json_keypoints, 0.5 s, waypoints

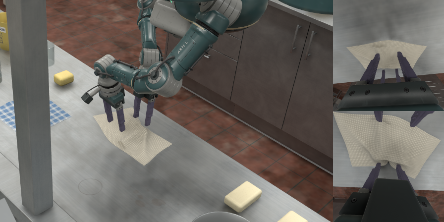R 195 18 43, 4 3 -100, 69 -73 1, 46. L 278 89 68, -16 -14 -98, 66 -75 0, 52. Camera 226 1473 1077, -6 -82 -56, -100 1 9
{"right": {"points": [189.9, 14.4, 163.1, 172.4, 42.1, 43.0, 218.0, -6.0, 43.5]}, "left": {"points": [297.2, 105.7, 185.1, 302.3, 62.3, 67.7, 254.4, 116.2, 67.8]}}

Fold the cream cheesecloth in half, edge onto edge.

{"right": {"points": [206.8, -38.5, 173.7, 199.4, -26.1, 53.6, 214.6, -52.0, 53.8]}, "left": {"points": [162.9, 94.3, 180.9, 170.4, 79.1, 61.0, 147.0, 101.0, 61.0]}}
